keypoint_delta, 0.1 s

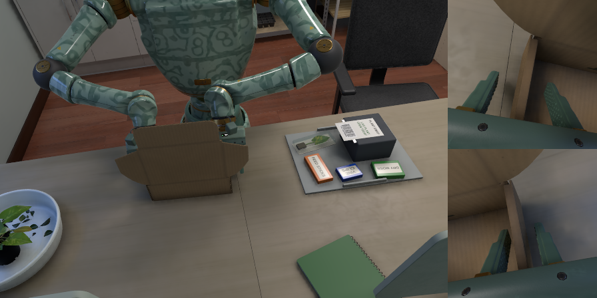R -268 726 613, 3 83 -55, -100 0 -6, 34. L -49 720 625, 3 84 -54, -100 -1 -6, 64. Base. Camera 1510, -6 71 70, 100 8 0

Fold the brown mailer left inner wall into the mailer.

R500452506499507512499507512 L508447516490507516490501493 B500500500
